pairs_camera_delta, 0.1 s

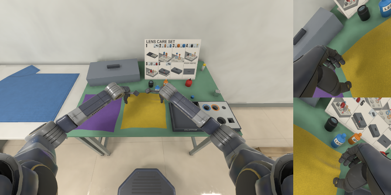R 104 6 779, 1 60 80, 12 -79 60, 39, tips 15 20 125, 21 74 126, 4 74 126, -12 75 122, -28 76 110. L -131 8 775, 0 61 79, -8 79 -60, 44, tips 15 -17 124, 21 -76 126, 4 -77 125, -13 -77 122, -28 -79 110. Base. Head 0 52. Camera 1498, 0 -62 -79

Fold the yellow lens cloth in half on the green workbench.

R: position x=-1 y=+7 z=-6 rotation rx=-0.3 ry=-0.9 rz=-1.2 grip=+7 thumb thumb_x=+0 thumb_y=-6 thumb_z=+0 index index_x=+0 index_y=+5 index_z=+0 middle middle_x=+0 middle_y=+5 middle_z=+0 ring ring_x=+0 ring_y=+5 ring_z=+0 little little_x=+0 little_y=+6 little_z=+0 | L: position x=+1 y=+7 z=-6 rotation rx=+0.0 ry=-0.1 rz=-0.2 grip=+8 thumb thumb_x=+0 thumb_y=+6 thumb_z=+0 index index_x=+0 index_y=-6 index_z=+0 middle middle_x=+0 middle_y=-6 middle_z=+0 ring ring_x=+0 ring_y=-6 ring_z=+0 little little_x=+0 little_y=-7 little_z=+0 | base forward=+0 left=+0 turn_left=+0.0 | head pan=+0.1 tilt=-0.1
